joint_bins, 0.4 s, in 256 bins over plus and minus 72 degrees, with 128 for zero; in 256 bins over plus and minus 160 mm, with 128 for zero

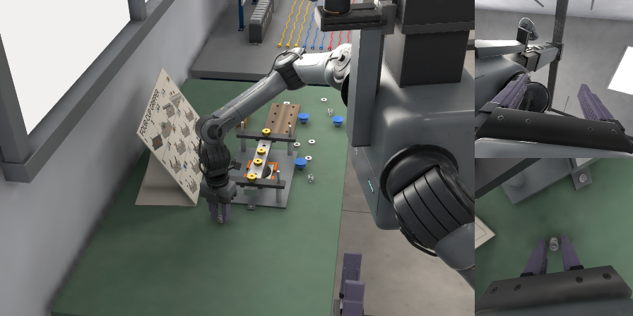R joints 34 65 -63 91 -65 -21 46, 380 -428 23, -1 0 -100, -87 50 1, 28. L joints -42 8 16 133 6 95 24, 176 294 479, -10 -30 95, 20 93 32, 94. Torso joints 568. Base. Camera 378 992 1191, -3 -83 -56, -100 7 -4

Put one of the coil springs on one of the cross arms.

128 128 128 128 129 127 128 1 128 128 128 128 128 128 128 255 128 128 128 128
